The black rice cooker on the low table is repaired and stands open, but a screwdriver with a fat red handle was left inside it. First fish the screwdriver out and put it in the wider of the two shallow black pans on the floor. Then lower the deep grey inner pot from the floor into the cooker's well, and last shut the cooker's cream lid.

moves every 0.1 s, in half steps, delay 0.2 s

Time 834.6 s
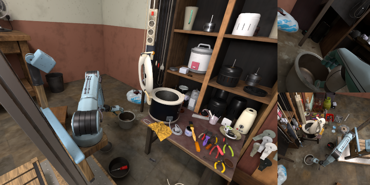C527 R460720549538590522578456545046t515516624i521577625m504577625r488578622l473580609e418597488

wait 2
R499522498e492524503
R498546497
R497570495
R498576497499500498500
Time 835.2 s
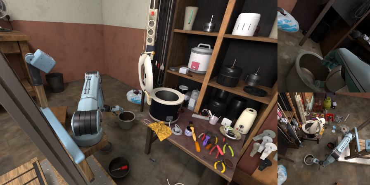C527 R460724549538590522578456545046t515516624i521577625m504577625r488578622l473580609e418600488

R501572497
R502562499
R506542501
R508526504
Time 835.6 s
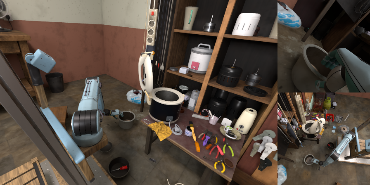C527 R460734548538590521577456546046t515516624i521577625m504577625r488578622l473580609e418610489

R508512504
hold
hold
hold
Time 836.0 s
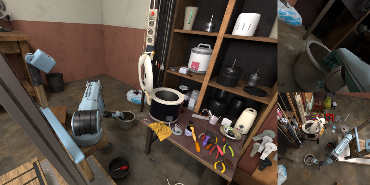C527 R461740549538590521577456546046t515516624i521577625m504577625r488578622l473580609e419616490

Rt500503500i500499500m500499500r500498500l500499500
Rt500506500i500495500m500495500r500495500l500496500
hold
Rt500505500i500495500m500495500r500495500l500496500
Rt500504500i500496500m500495500r500495500l500496500
Rt500504500i500496500m500495500r500495500l500496500
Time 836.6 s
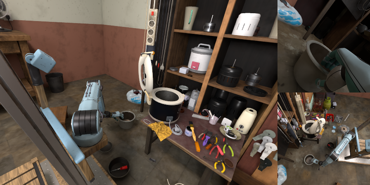C527 R461740549538590522577456546036t515522624i521573625m504573625r488573622l473576609e419616490

Rt500504500i500496500m500495500r500495500l500496500
Rt500504500i500496500m500495500r500495500l500495500
Rt500504500i500496500m500495500r500495500l500495500
Rt500504500i500496500m500495500r500495500l500495500
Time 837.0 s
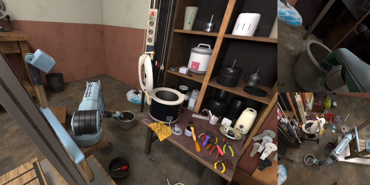C527 R461740549538590522577456546026t515526624i521568625m504566625r488567622l472571609e419616490

Rt500504500i500496500m500495500r500495500l500495500
Rt500504500i500496500m500495500r500495500l500494500
Rt499504500i500496500m500495500r500495500l500494500
Rt499505500i500495500m500495500r500495500l500494500
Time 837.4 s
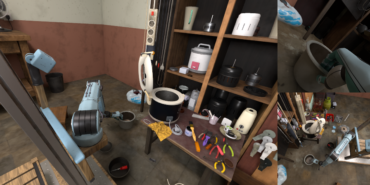C527 R461740549538590522577456546015t516531624i521563625m504560625r488560622l472564609e419616490

Rt500505500i500495500m500495500r500495500
Rt500505500i500495500m500495500r500495500l500500499
R500498500t500500499i500495500m500496500r500498500
Ri500495500r500500499l500501500
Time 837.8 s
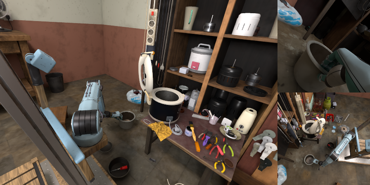C527 R461739549538590522577456546005t515536625i521557625m504554625r488555622l472559610e419616490

Rt501509498i500497499m500498499r500497499
Rt503525491i500491496m501495497r500496498
Rt505537482i499484492m501491495r501495498l500498499
Rt505539479i499481490m501490494r501493497l501496499
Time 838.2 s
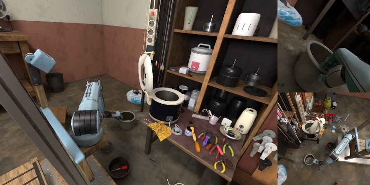C527 R461740549538590522577456546001t515537624i521554626m504551625r487554622l472560609e419616490

Rt504536480i499479490m501489494l500498500
Ri500478489l500499500
R500494500m500488494l500499500
R500482500
